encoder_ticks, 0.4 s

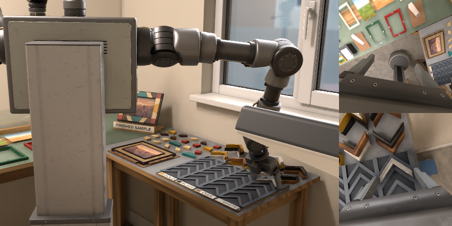R joints 54 90 -128 105 3 -36 -41, 221 -667 23, 28 -37 -89, -80 -60 0, 97. L joints 134 15 -133 76 -74 48 142, 588 235 498, 0 0 -100, 0 -100 0, 110. Torso joints 855. Base. Camera -1146 -184 619, 97 -8 -23, -8 -100 2
2660,3073,586,3240,2078,1633,1580,97,3577,2213,536,2914,1206,2595,3661,110,855,0,0,2048

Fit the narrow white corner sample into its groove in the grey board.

2671,3098,602,3262,2053,1631,1571,95,3578,2215,537,2916,1206,2594,3662,110,855,0,0,2048
